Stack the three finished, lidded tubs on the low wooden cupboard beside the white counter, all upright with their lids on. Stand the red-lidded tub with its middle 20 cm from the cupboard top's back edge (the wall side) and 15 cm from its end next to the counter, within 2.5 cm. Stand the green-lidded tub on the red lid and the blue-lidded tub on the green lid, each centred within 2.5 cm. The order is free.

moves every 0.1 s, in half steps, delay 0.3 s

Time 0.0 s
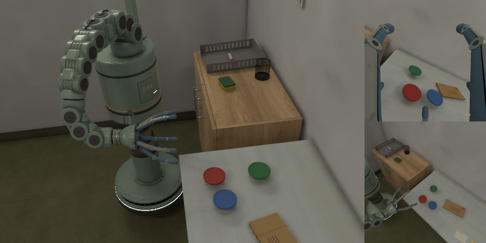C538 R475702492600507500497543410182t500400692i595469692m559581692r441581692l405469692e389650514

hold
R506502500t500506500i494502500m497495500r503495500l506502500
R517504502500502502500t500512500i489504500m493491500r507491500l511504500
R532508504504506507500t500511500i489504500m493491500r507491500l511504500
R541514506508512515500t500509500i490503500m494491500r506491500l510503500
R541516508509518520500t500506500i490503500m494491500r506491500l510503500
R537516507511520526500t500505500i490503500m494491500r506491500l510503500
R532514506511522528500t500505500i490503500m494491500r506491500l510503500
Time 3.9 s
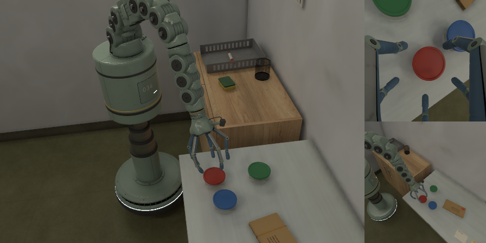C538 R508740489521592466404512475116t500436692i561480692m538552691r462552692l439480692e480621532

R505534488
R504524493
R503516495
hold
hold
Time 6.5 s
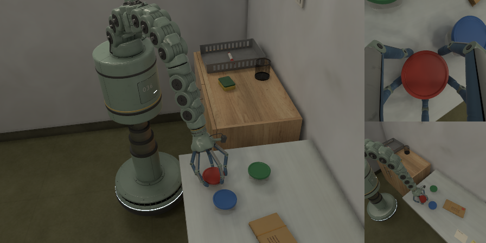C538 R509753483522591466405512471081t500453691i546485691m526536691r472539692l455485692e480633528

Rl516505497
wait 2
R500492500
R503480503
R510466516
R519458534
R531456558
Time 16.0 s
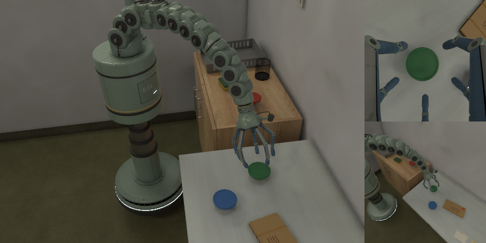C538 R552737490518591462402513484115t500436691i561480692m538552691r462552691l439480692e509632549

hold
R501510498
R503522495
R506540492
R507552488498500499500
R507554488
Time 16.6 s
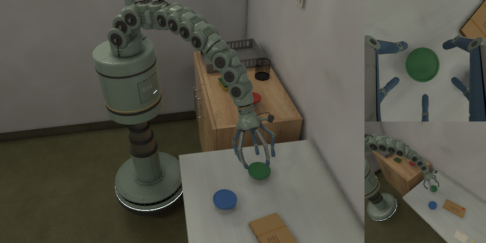C538 R553739490518591462402513483115t500436691i561480692m538552691r462552691l439480692e510635549

R505546488
R504532493
R501522498
R500510498
hold
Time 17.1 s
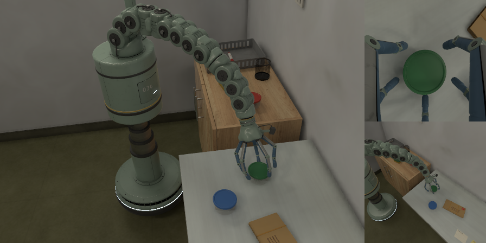C538 R554751487519590461402513483115t500436691i561480692m538552691r462552691l439480692e510648547

hold
hold
Rt500505500i498501500m498498500r502498500l503501500
Rt500507500i496501500m497496500r503496500l505501500
Ri496501500m497496500
Rt500502500i495501500m497496500r503496500l505502500
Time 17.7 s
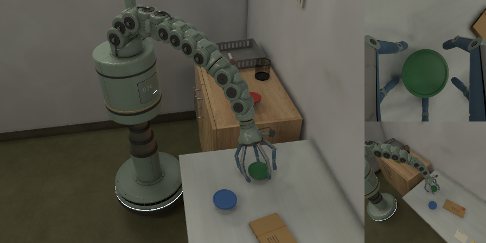C538 R554752487519590461402513483114t500437691i561480692m537552691r463552691l440480692e510649546

Rt500502500i495501500m497496500r503496500l505502500
Rt500504500i495501500m497496500r503496500
Ri495502500m497496500r503496500l505502500
Rt500505500i495502500m497496500r503496500l505502500
Rt500505500i495502500m497496500r503496500l505502500
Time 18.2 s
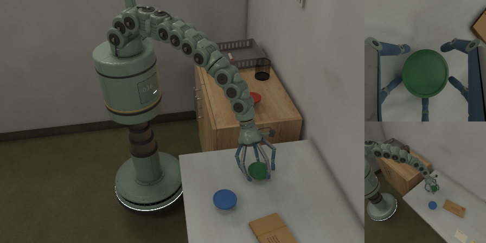C538 R554752487519590461402513483099t500444691i554483692m533545691r467545691l448483692e510649546

Rt500505500i495502500m497496500r503496500l505502500
Rt500505500i495502500m497496500r503496500l505502500
Rt500505500i500500499m497496500r503496500l501500500
Rt500501500i498500500m499499500r501499500l501500500
Rt500505499i491503499m496494499r505494499l508503499
Rt500510498i484505498m492489498r508488498l515505498
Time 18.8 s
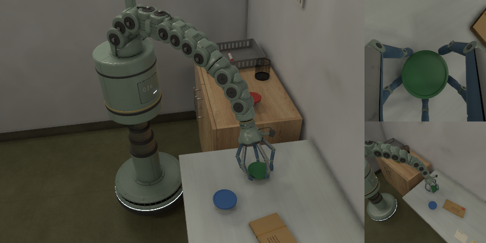C538 R554752487519590461402513483085t500451692i549484691m529539692r471540692l453485692e510649546

Rt500513498i482506497m490486497r511485497l518506497
hold
Ri482506497
hold
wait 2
R500490500e495486489
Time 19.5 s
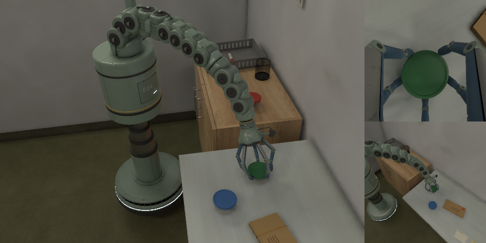C538 R554752487519590461402513483081t500452691i548484691m527537691r472538691l455485692e510649546

R501480504
R502464516m494491498r509487497l516504497
R503456536
R506444556502498500500
R504450583502494501500
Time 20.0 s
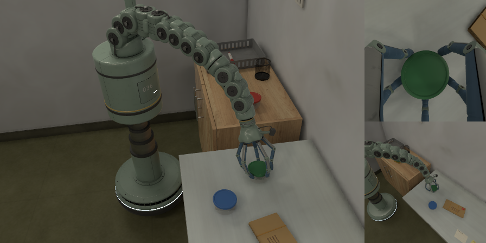C538 R555749487519590461402513483079t500453691i547485691m526536691r472538691l455486692e510643546

R511452596500486502500i483504498l516504497
R509458601501480504500i483504498r509486498l516504497
R506464599501472504500i483504498r508486498l516504497
R508464599502464501500i483504498r508486498l516504497
R504470600503462503500i483504497m494491498r508486497l516503497
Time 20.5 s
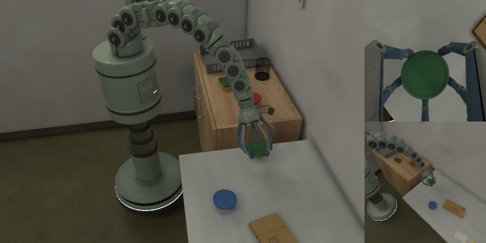C538 R557736507522590463404514476079t500453691i547485691m526536691r472538691l455486692e512623558

R507472601503462503500i483503497m494491498r508486497l517503497
R509474601502462501500i482503497m494490498r508486497l517503497
R511476602504460501500i482503498m495491499r508486498l517503497
R509478603503460503500i482503498m495491499r508486498l517503497
R511478602502460501500i482503498m495491499r508486498l517503497
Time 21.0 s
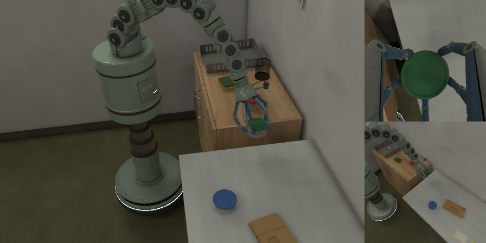C538 R559727534531591471416512447079t500453691i547485691m526536691r472538691l455486692e510610571

R509480601502460501500i482503497m494490498r508486497l517503497
R511482602502460501500i482503497m494490498r508486497l517503497
R513484604502462501500t500512498i482503497m495490498r508486497l517503497
R512488606502468501500i482503497m495491498r507486497l517503497
R509494601502476501500i482503497m495491498r507486497l517503497
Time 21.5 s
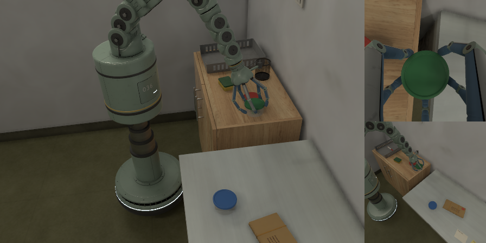C538 R562721562538591485441512420080t500453691i547485691m526536691r472538691l456486692e509602582

R509500593502484501500i482502497m495491498r507486497l517503496
R506512573502490501500i482502497m495491498r507486497l517503496
R505522552i482502497m495491498r507486498l517503497
R503524528i482502497m495491498r507486498l517503497
R500520510i482502497m495491499r507486498l517502497
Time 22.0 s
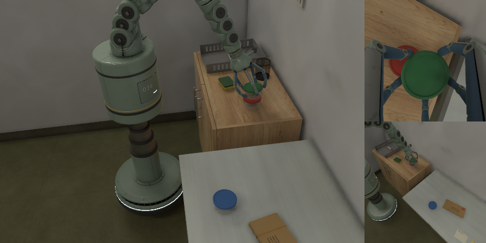C538 R566719589540592495460512409079t500453691i547485691m526536691r472538691l456486691e511601595

R498510500i482502497m495491499r507486498l517502497
Ri482502497m495491499r507486498l517502497
R500500500i482502497m495490498r507486497l517502497
Ri482502497m495490498r507486497l517502497
Rt500512498i482502497m495491498r507486498l517502497
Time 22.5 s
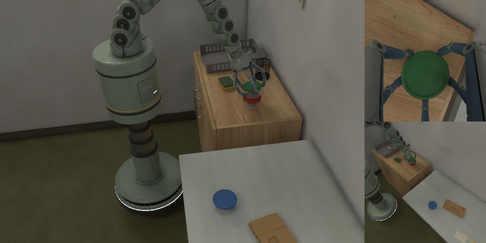C538 R566724595540592496461512409080t500453691i547485691m526536691r472538691l456486691e513604600

Ri482502497m495491498r507486498l517502497
R502502500i482502497m495491498r507486498l517502497
R502506500500500502500i482502497m495491498r507486497l517502497
R502508501i482502497m495491499r507486498l517502497
R502508501500500502500i482502497m495491499r507486498l518502497
R502508500500500502500i482502497m495491499r507486498l518502497
R502508500500500502500i482502497m495491498r507486498l518502497
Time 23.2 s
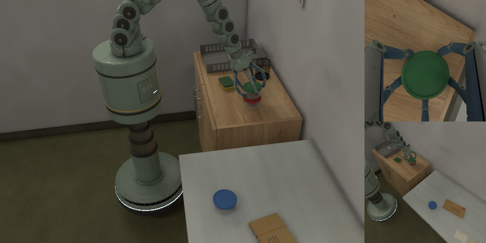C538 R566725595539592496461513409080t500453691i547485691m526536691r472538691l456486691e514605598

R502506500500500502500i482502497m495491498r507486498l518502497
R502506500i482502497m495491498r507486498l518502497
R502506500i482502497m495491498r507486498l518502497
R502508501i482502497m495491498r507486498l518502497
R500508500i481502497m495491499r507486498l518502497
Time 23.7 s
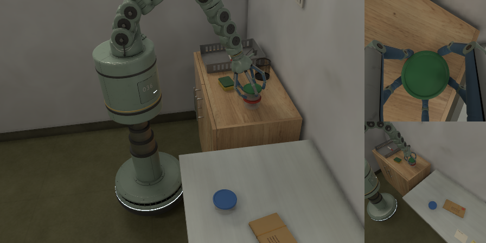C538 R567727595537593497461512409080t500454691i547485691m526536691r472538691l456486691e514607597

R500500500t500512498i481502497m495491499r507486498l518502497
Ri481502497m495491499r506486498l518502497
Ri481502497m495490498r507486498l518502497
Ri481502497m495490498r507486498l518502497
Ri481502497m495490498r507486498l518502497
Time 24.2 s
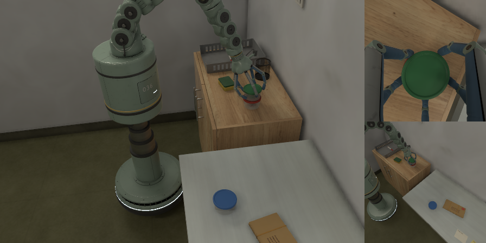C538 R567728595537593497461512409079t500454691i547485691m526536691r472538691l456486691e514607597

Ri481502497m495491498r507486498l518502497
Rt500508499i487501498m497493499r505490499l512501498
Rt500502500i496500500m499498500r501497500l504500500
Rt500499500i501500500m500501500r500501500l499500500
Rt500499500i501500500m501501500r499501500l499500500
Rt500499500i501500500m501502500r499502500l498499500
Rt500498500i502499500m501502500r499502500l498499500
Rt500493500i506498500m504506500r497505500l494498500
Rt500490500i509497500m506509500r495507500l491497500
Ri505498500
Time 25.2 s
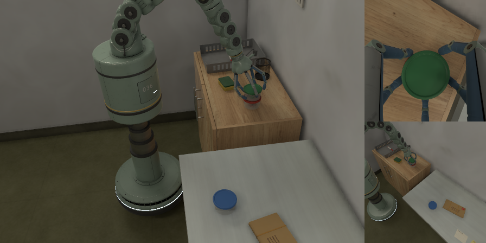C538 R567728595537593497461512409084t500452691i549484692m528538691r471540691l454485691e514608597

Ri501500500
hold
hold
R498488500t500497500i503499500m502503500r498503500l497499500
R493474498t500494500i505498500m504505500r496505500l494498500
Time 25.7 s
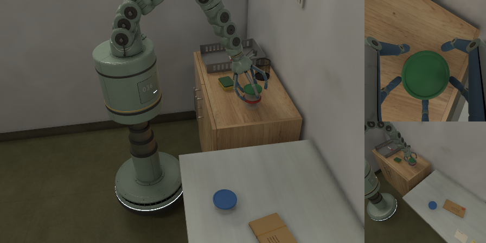C538 R567728595537593497461512409104t500441691i556482692m534547691r466547691l445482691e514608597

R485454489
R477440473
R464442445500502502500
R458454422500504502500
R457470408500508502500
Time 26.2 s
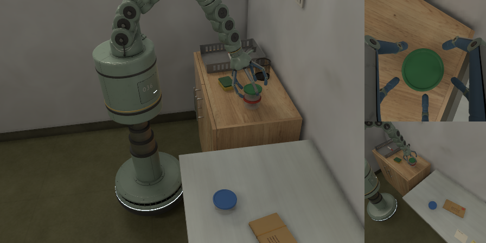C538 R564719592538592497461513409115t500436691i560480692m537552691r462552691l439480691e509600593

R459482401500514500500
R463490400498524500500
R463496402498530500500
R464502406498534500500e492494477
R465504410498538500500
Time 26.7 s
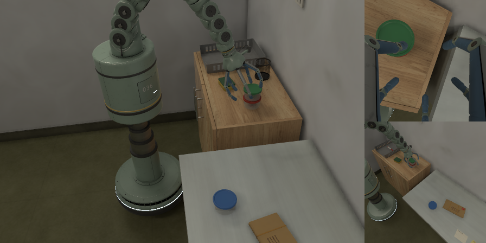C538 R553711568537592492451513414116t500436691i560480692m538552691r462552691l439480691e496593574

R468506413498538500500
R471506415498538500500
R470508413496538501500
R473508414496538499500
R474508414496538499500
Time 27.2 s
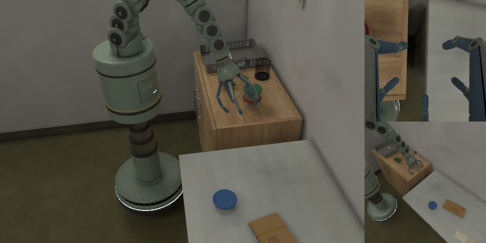C538 R543712542533592480425513435116t500436691i560480692m538552691r462552691l439480691e494593567

R472510412498538499500
R474514414498538499500
R474514414496538499500
R476512413496538499500
R474516414496540501500
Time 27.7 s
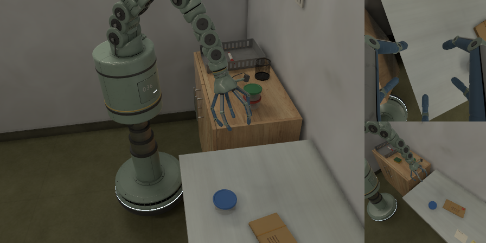C538 R535715518524592469407512465116t500436691i560480692m538552691r462552691l439480691e494597558

R474518414496540501500
R478516411496538499500
R477520409496536499500
R474526405496536499500
R475528401496532499500
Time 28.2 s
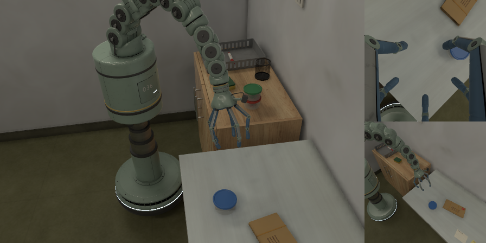C538 R527719494511591461401512500116t500436691i560480692m538552691r462552691l439480691e494606547

R473530400496526501500e504562452
R476536405496518501500
R478540419496510499500
R485538440
R487540456
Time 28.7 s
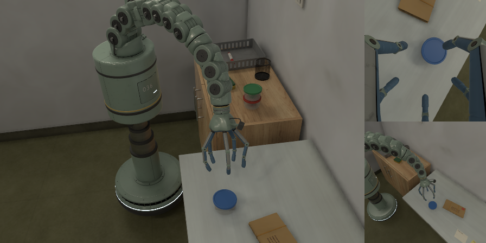C538 R518727469500591459404512526116t500436691i560480692m538552691r462552691l439480691e495622534

R496530474
R498522490498500500500
R501508496
hold
hold
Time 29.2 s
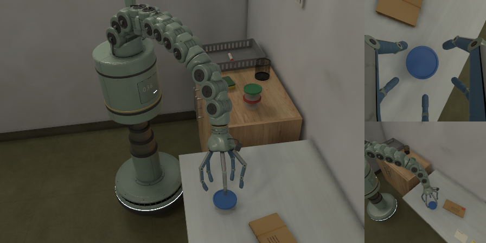C538 R516736459500591458405512528116t500436691i560480692m538552691r462552691l439480691e493634528

R500500500
hold
R501510498
R500522494
R501542489
R502554485500498498500
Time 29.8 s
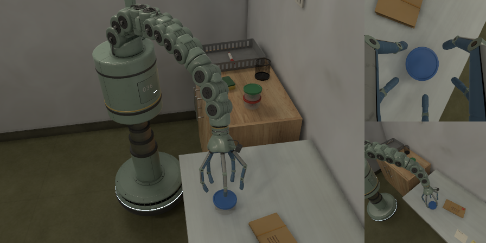C538 R516736458500590457405513527116t500436691i560480692m538552691r462552691l439480691e493636528

R504554483e489562488
R501550487e485558487
R501532489e488540493
R500522498e490526494
hold
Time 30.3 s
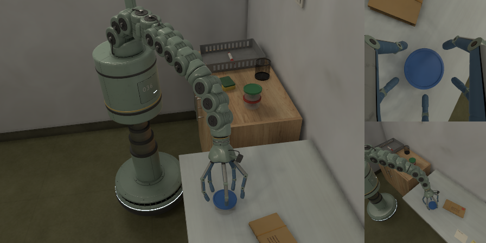C538 R516749455500591458405513527116t500436691i560480692m538552691r462552691l439480691e491651525

R500502498
hold
R500500500
Rt500505500i498501500m498498500r502498500l503501500
Rt500507500i496501500m497496500r503496500l505502500
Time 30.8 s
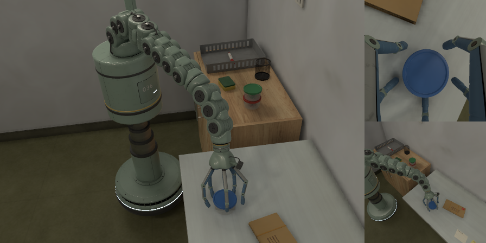C538 R517752454501590457405513527116t500436691i560480692m538552691r462552691l439480691e490655525

Ri496501500r503496500
Rt500502500i496501500m497496500r503496500l505502500
Rt500501500i496501500m497496500r503496500l505502500
Rt500504500i495501500m497496500r503496500l505502500
Ri495501500m497496500r503496500l505502500
